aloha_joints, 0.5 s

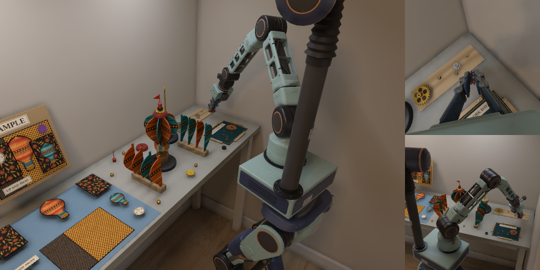R joints 31 44 11 99 -6 6 -8, 652 -223 79, 52 -10 -85, -19 -98 0, 13. Torso joints 377. Base. Camera -421 797 794, 64 -57 -52, -65 -76 3
[0.534, 0.764, 0.196, 1.725, -0.105, 0.113, -0.137, 0.10, 0.377, 0.000, 0.000, 0.000]

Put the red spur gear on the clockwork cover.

[0.624, 0.560, 0.197, 2.156, -0.097, -0.109, -0.119, 0.00, 0.377, 0.000, 0.000, 0.000]
